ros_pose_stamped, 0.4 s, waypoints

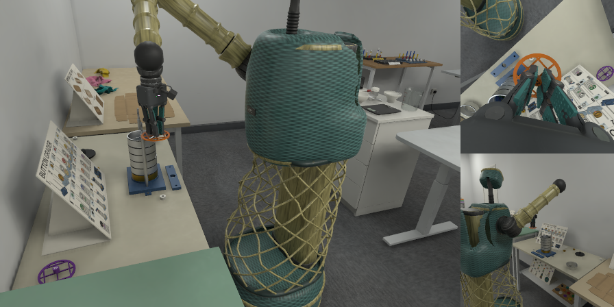R 585 34 297, -1 1 -100, 89 46 0, 11. Base. Camera 812 996 698, -42 -79 -45, -89 45 4
pose: {position: {x: 0.5853, y: 0.0345, z: 0.2975}, orientation: {x: -0.520, y: -0.854, z: -0.002, w: 0.004}}
gripper: {position: 0.0106}
base: {forward: 0.0000, left: 0.0000, turn_left: 0.000}

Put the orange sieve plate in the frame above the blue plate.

pose: {position: {x: 0.5949, y: -0.1072, z: 0.3498}, orientation: {x: -0.520, y: -0.854, z: 0.001, w: 0.004}}
gripper: {position: 0.0000}
